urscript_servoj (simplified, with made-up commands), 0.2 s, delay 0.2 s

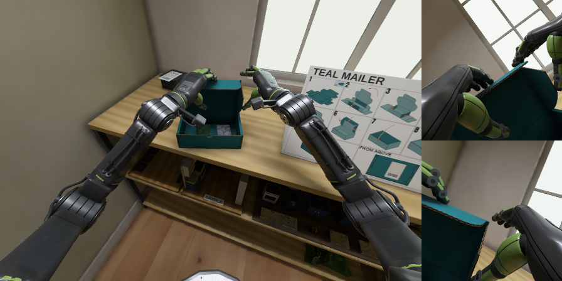R joints 46 33 -31 104 21 -43 43, 648 -147 1038, 68 37 -63, 68 0 73, 96, tips 17 -17 121, 21 105 124, 4 106 125, -13 107 122, -28 105 102. L joints 51 18 -40 102 18 -41 28, 618 -19 1046, 67 -43 -61, -51 33 -79, 82, tips 15 3 125, 21 -94 126, 4 -94 125, -13 -97 122, -27 -97 106. Torso joints 349. Base. Camera 104 -5 1321, 72 -3 -70, -4 -100 0
right: servoj([0.8034, 0.5789, -0.5359, 1.8120, 0.3667, -0.7527, 0.7589])
right: rq_move(0)
right: set_thumb([0.017, -0.017, 0.121])
right: set_index([0.021, 0.105, 0.124])
right: set_middle([0.004, 0.106, 0.125])
right: set_ring([-0.013, 0.107, 0.122])
right: set_little([-0.028, 0.105, 0.102])
left: servoj([0.8825, 0.3139, -0.7047, 1.7800, 0.3150, -0.7174, 0.4836])
left: rq_move(36)
left: set_thumb([0.015, 0.003, 0.125])
left: set_index([0.021, -0.094, 0.126])
left: set_middle([0.004, -0.094, 0.125])
left: set_ring([-0.013, -0.097, 0.122])
left: set_little([-0.027, -0.097, 0.106])
set_torso([0.349])
set_base([0.000, 0.000, 0.0000])

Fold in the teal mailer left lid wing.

right: servoj([0.9399, 0.7391, -0.7175, 1.7417, 0.6755, -0.5149, 0.4678])
right: set_thumb([0.018, -0.014, 0.122])
right: set_index([0.021, 0.106, 0.124])
right: set_middle([0.004, 0.107, 0.125])
right: set_little([-0.028, 0.105, 0.103])
left: servoj([0.8978, 0.5209, -0.6740, 1.8530, 0.5454, -0.6836, 0.4254])
left: rq_move(0)
left: set_thumb([0.015, 0.012, 0.123])
left: set_index([0.021, -0.105, 0.124])
left: set_middle([0.004, -0.106, 0.126])
left: set_ring([-0.013, -0.107, 0.122])
left: set_little([-0.028, -0.104, 0.102])
set_base([0.000, 0.000, -0.0001])
